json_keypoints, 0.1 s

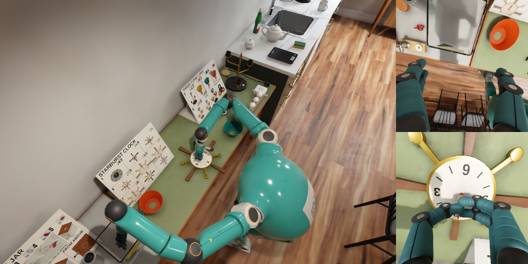R 446 -96 52, 0 1 -100, -6 100 1, 0, tips 0 -5 127, 12 2 128, -12 1 129. L 519 481 291, 0 0 -100, 0 -100 0, 126, tips 0 75 145, 12 -74 147, -12 -74 147. Base. Camera 163 603 1298, 24 -56 -80, -92 -39 0
{"right": {"points": [445.9, -96.5, 171.8, 446.7, -105.9, 51.7, 445.4, -85.9, 51.8], "thumb": [0.0, -4.7, 126.6], "index": [11.5, 1.9, 128.2], "middle": [-11.5, 1.4, 129.0]}, "left": {"points": [518.7, 480.7, 410.8, 518.7, 407.5, 290.8, 518.6, 553.6, 290.7], "thumb": [0.0, 75.1, 145.4], "index": [11.5, -74.1, 146.5], "middle": [-11.5, -74.1, 146.5]}, "base": [0.0, 0.0, 0.000]}

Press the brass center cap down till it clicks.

{"right": {"points": [445.2, -97.4, 188.0, 447.0, -121.9, 67.9, 443.7, -71.6, 68.2], "thumb": [0.0, -29.9, 136.1], "index": [11.5, 28.6, 137.3], "middle": [-11.5, 25.7, 137.5]}, "left": {"points": [518.4, 480.2, 411.1, 518.4, 407.1, 291.2, 518.4, 553.2, 291.1]}, "base": [0.0, -0.2, 0.000]}
